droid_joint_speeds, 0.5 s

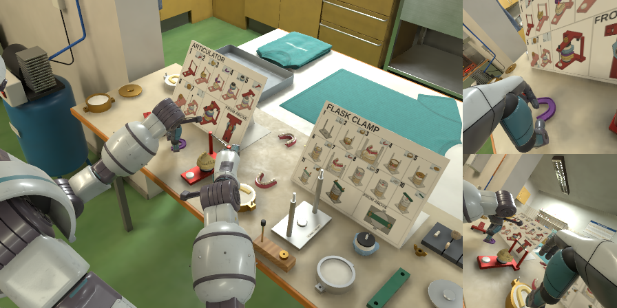R joints 39 50 -32 126 36 -39 21, 651 -116 158, 44 32 -84, 68 49 54, 94, tips 21 1 153, 30 115 155, 6 115 155. L joints 42 6 -12 101 -26 -108 60, 719 254 20, -1 1 -100, -47 -88 0, 15, tips 24 -34 133, 26 -83 135, 8 -54 93. Torso joints 511. Base. Camera -7 -818 1051, 53 55 -64, 72 -69 0

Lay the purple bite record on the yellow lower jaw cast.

[0.00, 0.00, 0.00, 0.00, 0.00, 0.00, 0.00, 0.21, 0.000, 0.000, 0.000, 0.000, 0.000, 0.000, 0.000, 0.000, 0.000, -0.01, 0.00, 0.01, -0.03, 0.01, 0.04, 0.01, 0.87, 0.000, 0.000, 0.000, 0.000, 0.000, 0.000, 0.000, 0.000, 0.000, 0.000, 0.000, 0.000, 0.000]
